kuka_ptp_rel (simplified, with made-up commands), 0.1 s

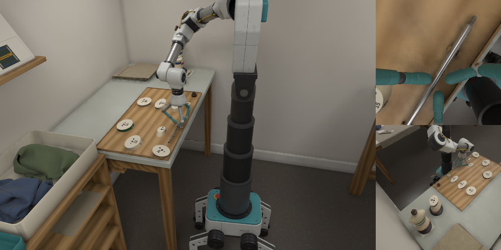R joints 62 44 -109 108 -125 62 83, 313 -146 799, 0 0 -100, -99 12 0, 21, tips 0 -17 167, 15 9 167, -15 9 167. Torso joints 533. Base. Camera 60 1122 1652, 14 -83 -55, -99 -14 -3

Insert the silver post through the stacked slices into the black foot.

PTP_REL {A1 -0.15, A2 -0.12, A3 -0.03, A4 -0.28, A5 -0.08, A6 -0.17, A7 -0.04}
GRIP(21.8)
